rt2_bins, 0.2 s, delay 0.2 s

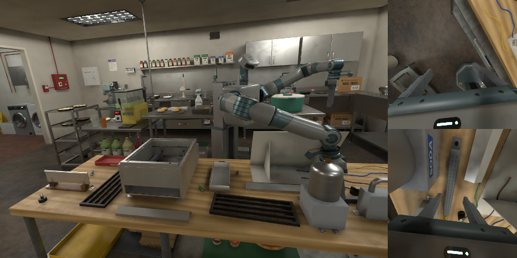R 728 -364 43, 20 14 -97, -56 83 0, 70. L 547 318 310, 0 0 -100, 10 -99 0, 128. Base. Camera 816 -1277 553, -69 67 -27, 71 71 -6

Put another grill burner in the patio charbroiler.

0 128 128 127 128 128 128 117 128 128 128 128 128 128 0 128 128 128
